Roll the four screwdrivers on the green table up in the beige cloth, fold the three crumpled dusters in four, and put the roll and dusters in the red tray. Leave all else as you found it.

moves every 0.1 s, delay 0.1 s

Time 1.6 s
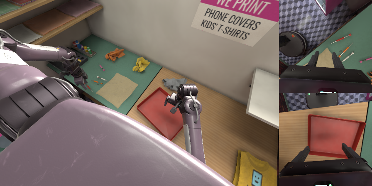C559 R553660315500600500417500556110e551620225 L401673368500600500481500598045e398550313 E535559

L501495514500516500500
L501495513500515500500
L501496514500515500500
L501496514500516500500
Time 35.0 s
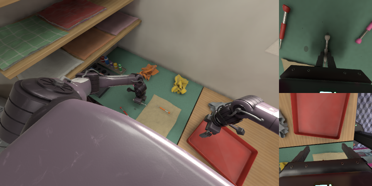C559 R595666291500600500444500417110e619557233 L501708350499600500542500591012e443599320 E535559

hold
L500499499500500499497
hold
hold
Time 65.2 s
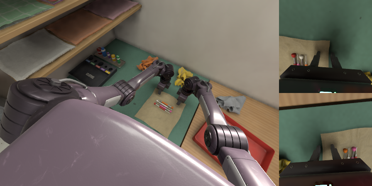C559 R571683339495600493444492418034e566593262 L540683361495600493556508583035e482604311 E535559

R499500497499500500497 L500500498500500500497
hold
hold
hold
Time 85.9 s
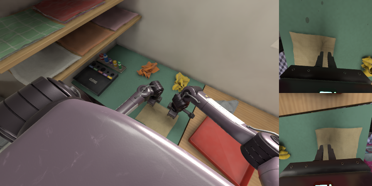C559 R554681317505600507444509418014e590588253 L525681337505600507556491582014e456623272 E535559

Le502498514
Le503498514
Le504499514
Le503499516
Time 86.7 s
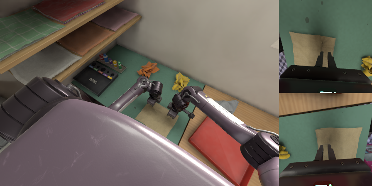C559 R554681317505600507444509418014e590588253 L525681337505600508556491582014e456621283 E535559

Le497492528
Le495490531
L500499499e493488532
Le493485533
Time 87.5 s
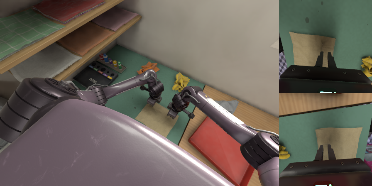C559 R554681317505600507444509418014e590588253 L525681336505600508556491583014e450610308 E535559

Le499477529
Le502476527
Le504475525
Le505476522
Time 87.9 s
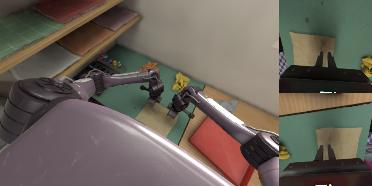C559 R554681317505600507444509418014e590588253 L525681336505600508556491583014e448600320 E535559

L499499498
hold
hold
hold
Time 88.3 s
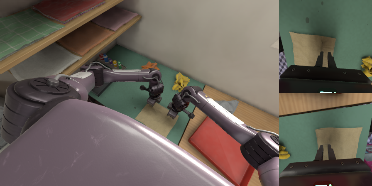C559 R554681317505600507444509418014e590588253 L525681336505600507556491583014e449594326 E535559

R500500501501500502540 L503501500498500499540
R500502504501500505540 L506502501496500497540
R501505505502500507540 L507504501494501496540
R500507506502500508540 L507507501493501496540
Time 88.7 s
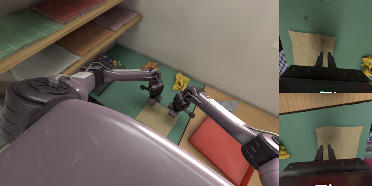C559 R554682318501600508444507418014e591588252 L526682337507600504555492583014e449594326 E535559

R500509505502500508540 L508509500493500496540
R499509504502500508540 L507509500494500496540
R499510503502500508537 L506509499495501495539
R498510503502499507500 L505509499495500495500
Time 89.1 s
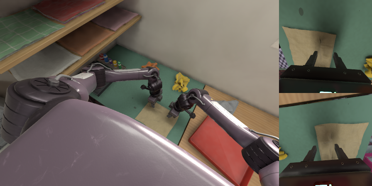C559 R554686320489599510443502418061e591590250 L529686337513599494556498583054e450595325 E535559

R497510502502499506500 L504510498494500496500
R497510502502500506500 L503510497495501497500
R498510501501500504500 L503510497497500498500
R498510501500500502500 L503511497498500500500
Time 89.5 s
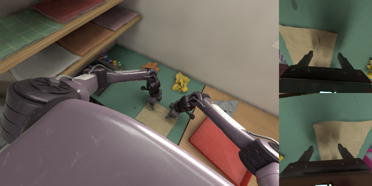C559 R553691322478597513444498417084e590592249 L531691337520597485557501582084e452597324 E535559

R497511500 L502511496
R497511500499500501500 L502510497499500501500
R498510500 L501511497
R498509500 L502510498
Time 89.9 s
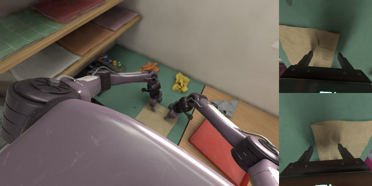C559 R552697323476597512444496417084e586594251 L532697337519597482556504582084e456598323 E535559

R499507499 L501507498500500500500
R499504499500500500500 L501504498
hold
R500500498
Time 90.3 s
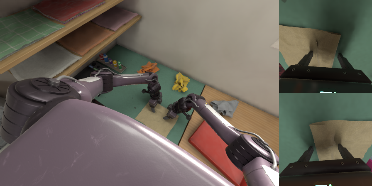C559 R551700324476597511444496417084e583595252 L533700336519597482556504582084e458599322 E535559

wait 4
R500499498
R500499497 L499499498
hold
hold
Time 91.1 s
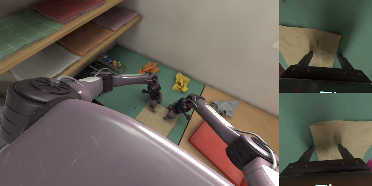C559 R551700323476597511444496417084e583595252 L533700336519597482556504582084e458599322 E535559

hold
R501499498500500500497 L500498499500500500497
L501498498500500500496
hold
L500499498
R500499499500500500496 L499499499500500500497
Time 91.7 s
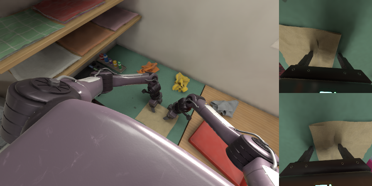C559 R551700323476597511444496417084e583595252 L533700336519597482556504582080e458599322 E535559

R500499499500500500497
L500499499500500500497
R499498498500500500497
L500499499500500500497
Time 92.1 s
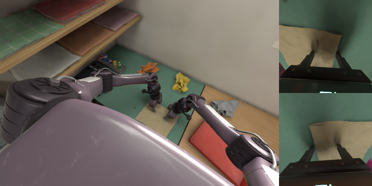C559 R551700323476597511444496417078e583595252 L533700336519597482556504582074e458599322 E535559

R500499498500500500497
L500499498500500500497
R500499499500500500497
L500499498500500500497
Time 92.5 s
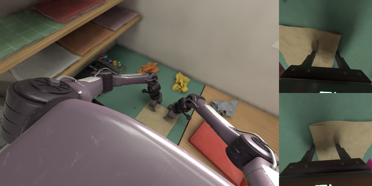C559 R551700323476597511444496417072e583595252 L533700336519596482556504582068e458599322 E535559

R500499498500500500497
R500499498 L500499499501500500497
R500499498501500500497
L499500499500500500497
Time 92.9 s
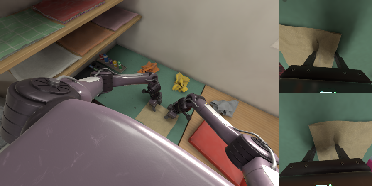C559 R551700323477597511444495417066e583595253 L533700336519597482556504582062e458599322 E535559

R500499498500500500497
L500499498500500500497
R500499499500500500497
L500499499500500500497
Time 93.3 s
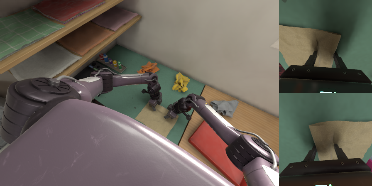C559 R551700323477597511444496417060e583595252 L533700336519597482556504582056e458599322 E535559

R500499498500500500497
L500499499500500500497
R500499498500500500497
L500499499500500500497
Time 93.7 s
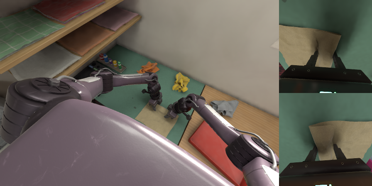C559 R551700323477597511444496417054e583595252 L533700336519596482556504582050e458599322 E535559

R500499499500500500497
L499499498500500500497
R500499498500500500497
hold
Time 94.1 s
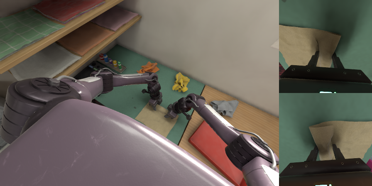C559 R551700323477597511444496417048e583595253 L533700336519596482556504582044e458599322 E535559

R500499498501500500497
L500499499
hold
hold
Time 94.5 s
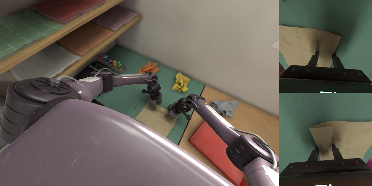C559 R551700323477597511444496417042e583595252 L533700336519596482556504582044e458599322 E535559

hold
hold
R500499498500500500503
hold
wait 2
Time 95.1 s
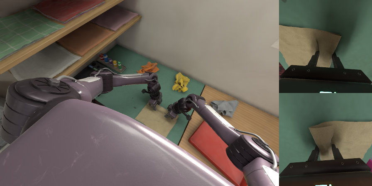C559 R551700323477597511444496417044e583595252 L533700336519596482556504582044e458599322 E535559

R500499499500500500497
hold
hold
hold
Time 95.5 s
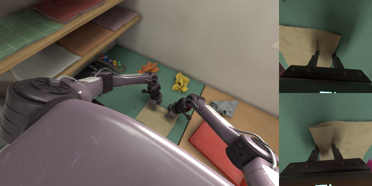C559 R551700323477597511444496417042e583595252 L533700336519596482556504582044e458599322 E535559

hold
hold
hold
R500499498500500500503
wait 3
R500499498500500500497
hold
hold
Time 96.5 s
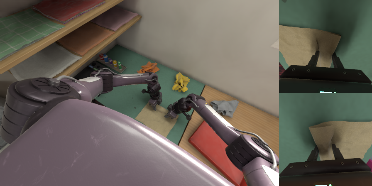C559 R551700323477597511444496417045e583595252 L533700336519596482556504582044e458599322 E535559

R500498499500500500509
hold
hold
hold
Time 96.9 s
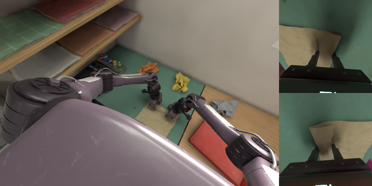C559 R551700323477597511444496417042e583595252 L533700336519596482556504582044e458599322 E535559

R499499498500500500497 L500499498501500500497
L500499498501500500508
hold
R500499498501500500497 L500499499500500500497
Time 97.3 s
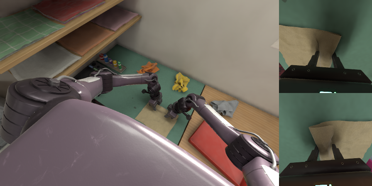C559 R551700323477597511444495417040e583595253 L533700336519597482556504583041e458599322 E535559

hold
R501500498500500500497
L500499498500500500508
R500499499500500500497
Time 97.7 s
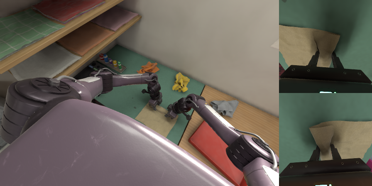C559 R551700323476597511444496417035e583595252 L533700336519597482556504583043e458599322 E535559

L500499499500500501497
R500499498500500500497
L500499499500500500500
R500499498500500500497
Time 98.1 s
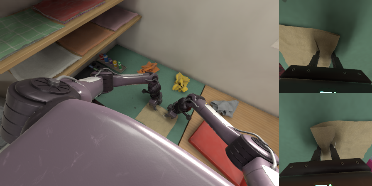C559 R551700323477597511444496417029e583595252 L533700336518597482556505582040e459599322 E535559

hold
R500499498500500500497 L499499499500500500497
hold
R500499499500500500497 L500499498500500500497
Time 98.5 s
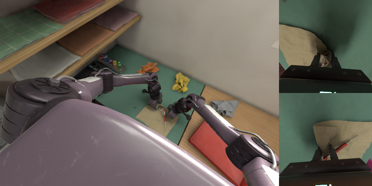C559 R551700323477597511444496417024e583595252 L533700336519597482556505582032e458599322 E535559

L500499498
R500499499500500500497 L500499498500500500497
hold
R500499498500500500497 L500499499501500500497
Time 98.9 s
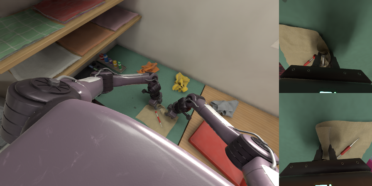C559 R551700323477597511444496417018e583595253 L533700336519597482556505582026e458599322 E535559

hold
R500499498501500500497 L499499499500500500497
hold
R500499498500500500497 L500499499500500500497
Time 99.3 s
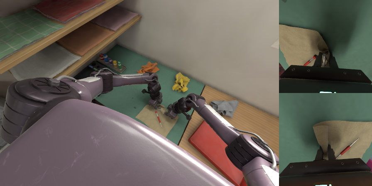C559 R551700323477597511444496417013e583595252 L533700336519597482556504582020e458599322 E535559

hold
L500499498500500500497
hold
L500499499500500500497
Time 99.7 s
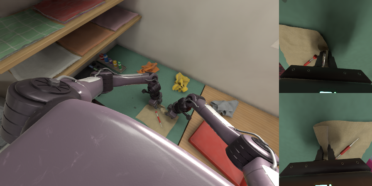C559 R551700323476597511444496417012e583595252 L533700336519597482556504582016e458599322 E535559

hold
hold
hold
hold
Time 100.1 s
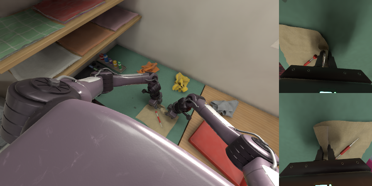C559 R551700323476597511444496417012e583595252 L533700336519597482556505582015e458599322 E535559

R500500499500500500538 L500499499500500500535
hold
hold
hold
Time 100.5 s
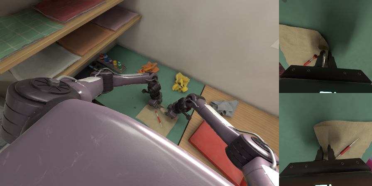C559 R551700323476597511444496417012e583595253 L533700336519596482556505583015e459599322 E535559

hold
L499499498
hold
hold
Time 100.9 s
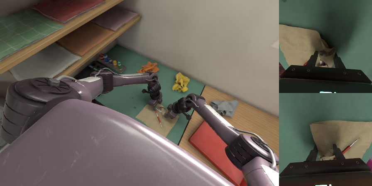C559 R551700323476597511444496417050e583595252 L533700336519596482556505582050e458599322 E535559

hold
hold
R501493498 L499493499
R502486497 L498486500501500500500
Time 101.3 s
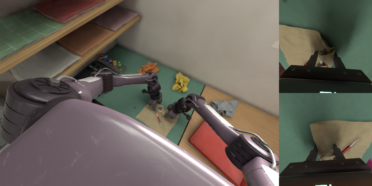C559 R551700323476597511444496417050e583595253 L533699336519596482556505582050e458599322 E535559

R504480496 L497480501
R504476495 L496477501
R506475494500500498500e515489497 L495475502502500501500e493490508
R506476492499500495500 L494476502504500503500e495490508
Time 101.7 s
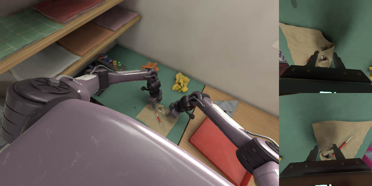C559 R553691322477597511444496417050e589593250 L531691337519597483556504583050e454597324 E535559

R508477490497500493500 L493477500505500505500
R508479487496500492500 L491478498506500507500
R509480484496500492500 L490480497507500507500
R508482482496500492500 L490482495506501506500
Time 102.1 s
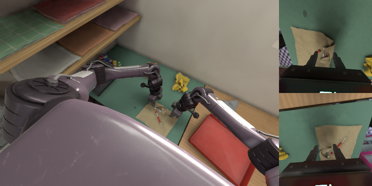C559 R556681318488599507444499417050e594588249 L528681337511599491556501583050e451593327 E535559

R507487486497500494500 L492487495504501505500
R504493490498500496500 L495492497503500503500e505494505
R501497495 Le504495504
L499499500500500501500
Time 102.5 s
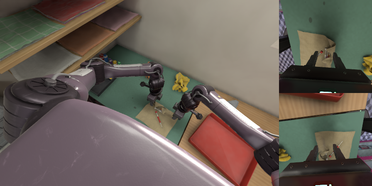C559 R559676313496600503443500418050e597586249 L525676336505600498556499583050e450591329 E535559

R500499499
hold
R500499498500500500495 L500499498500499500495
R498501498500501500500 L500500499499496500500
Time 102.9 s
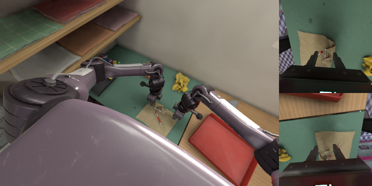C559 R559676313496600503443500418050e597586248 L525676336504600497556500583050e451590329 E535559

R496502498500503500500 L499500500497493500500e503496503
R494504498500504500500 L499501501496489499500
R492505498499505500495 L500501502495486499495e502497502
R492505498499506500500 L499502501494485500500
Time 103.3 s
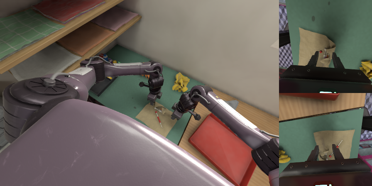C559 R557678312496600503439500420040e596587249 L524677337505600493545504589040e450590329 E535559

R492504498500507500495 L500502502495485500500
R492505498500506499500 L500502501494485499500
R492505498500506499495 L500501502494485499500
R493505498500506500500 L499502503495485499500
